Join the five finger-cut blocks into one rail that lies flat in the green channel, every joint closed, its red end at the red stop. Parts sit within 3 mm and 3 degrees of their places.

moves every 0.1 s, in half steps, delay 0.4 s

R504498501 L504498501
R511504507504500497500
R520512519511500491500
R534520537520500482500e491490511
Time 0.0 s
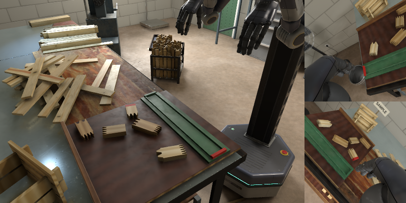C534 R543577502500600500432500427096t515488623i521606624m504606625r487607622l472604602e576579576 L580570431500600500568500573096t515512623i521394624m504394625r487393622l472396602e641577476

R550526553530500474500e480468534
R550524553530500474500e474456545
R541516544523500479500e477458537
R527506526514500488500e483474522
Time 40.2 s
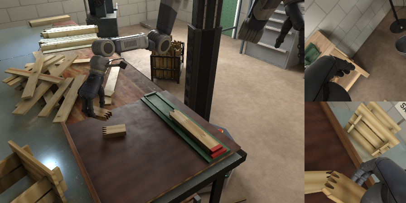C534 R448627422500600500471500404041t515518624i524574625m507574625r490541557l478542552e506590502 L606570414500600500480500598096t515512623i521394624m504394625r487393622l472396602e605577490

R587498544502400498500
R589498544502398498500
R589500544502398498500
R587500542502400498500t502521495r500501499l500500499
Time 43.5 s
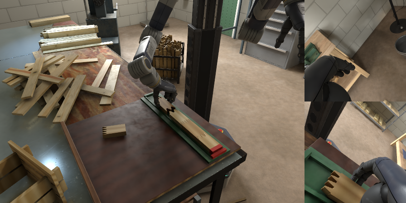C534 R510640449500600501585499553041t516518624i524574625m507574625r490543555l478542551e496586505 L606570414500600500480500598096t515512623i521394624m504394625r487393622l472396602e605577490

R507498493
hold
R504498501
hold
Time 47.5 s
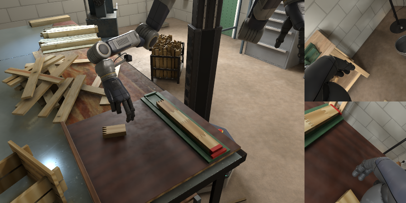C534 R466629415501600500544500410072t515503624i524590625m506590625r490540566l479539560e491583502 L606570414500600500480500598096t515512623i521394624m504394625r487393622l472396602e605577490

R502506500
hold
hold
hold
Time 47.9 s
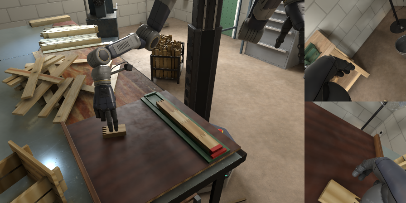C534 R460633411500600500520500402072t515503624i524590625m506590625r490540566l479539560e493584501 L606570414500600500480500598096t515512623i521394624m504394625r487393622l472396602e605577490

Re487494504
Re472486513
R500496502e463480517
Re461476517
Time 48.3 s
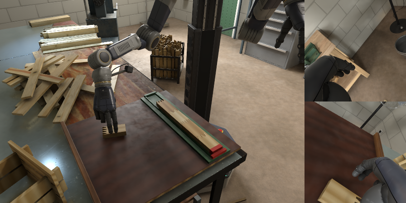C534 R460634410500600500520500402072t515503624i524590625m506590625r490540566l479539560e493584501 L606570414500600500480500598096t515512623i521394624m504394625r487393622l472396602e605577490

Re459472517
Re458468515
Re458466513
Re459464509
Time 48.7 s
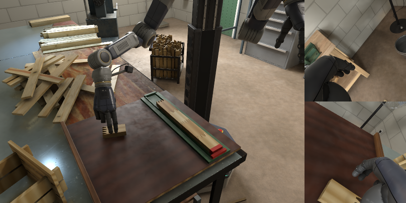C534 R460634410500600500520500402072t515503624i524590625m506590625r490540566l479539560e486580504 L606570414500600500480500598096t515512623i521394624m504394625r487393622l472396602e605577490

Re459460507
Re459458503
Re462456501
Re464454497
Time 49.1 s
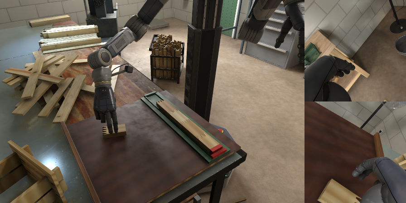C534 R460634410500600500520500402072t515503624i524590625m506590625r490540566l479539560e477573508 L606570414500600500480500598096t515512623i521394624m504394625r487393622l472396602e605577490

Re467454492
R502498502e467452488
Re470450486
Re474452483
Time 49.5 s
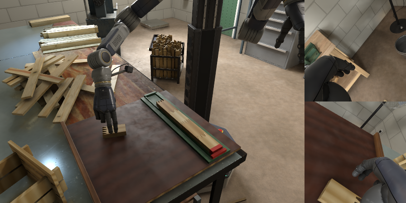C534 R460634410500600500520500402072t515503624i524590625m506590625r490540566l479539560e469564509 L606570414500600500480500598096t515512623i521394624m504394625r487393622l472396602e605577490

Re478454481
Re481454477
Re483456476
Re487460474
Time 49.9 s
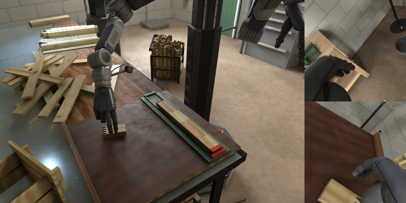C534 R460634410500600500520500402072t515503624i524590625m506590625r490540566l479539560e462553506 L606570414500600500480500598096t515512623i521394624m504394625r487393622l472396602e605577490

Rt500502500i500498500m500499500e491464477
R501500504t500506500i500494500m500495500
R501506504
R501516504t500505500i500494500m500495500
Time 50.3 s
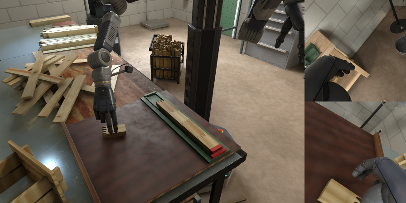C534 R460634410500600500520500402072t515503624i524590625m506590625r490540566l479539560e458543502 L606570414500600500480500598096t515512623i521394624m504394625r487393622l472396602e605577490

R501526504502500500500t500505500i500494500m500495500
R503530504t500505500i500495500m500495500
R502528502t499504500i500495500m500495500
R502518502t499504500i500495500m500495500
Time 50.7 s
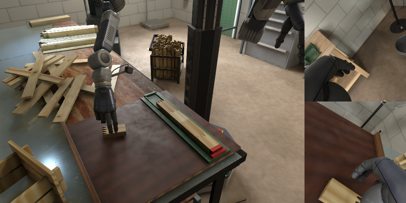C534 R460636411500600499520500402061t515509624i524584625m506586625r490540566l479539560e458542501 L606570414500600500480500598096t515512623i521394624m504394625r487393622l472396602e605577490

R502508502t500504500i500495500m500495500
Rt500504500i500495500m500495500
Rt500504500i500495500m500495500
Rt500499500i500501500m500495500
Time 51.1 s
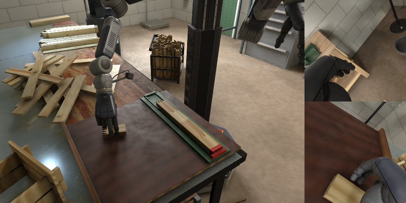C534 R460642411500600501520501402050t515514624i524577625m506579625r490540566l479539560e460547500 L606570414500600500480500598096t515512623i521394624m504394625r487393622l472396602e605577490

Ri500501500m500495500
Rt501506499i500497499m500499499
Rt501516498i499492499m500496498r500500498l500500498
Rt501523496i499489498m500493497r500500497
